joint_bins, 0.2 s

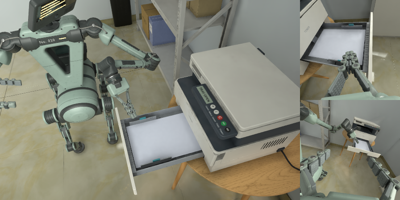R joints 43 44 -8 111 -62 84 -37, 478 -118 264, 3 95 -31, 100 -1 6, 116. L joints 43 50 -32 128 -152 103 60, 588 295 107, 70 25 -67, 34 -94 -1, 0. Torso joints 202. Camera 1160 237 837, -65 16 -75, 27 96 -3

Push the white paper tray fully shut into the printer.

127 128 128 128 128 128 128 255 167 104 82 106 116 150 161 0 129
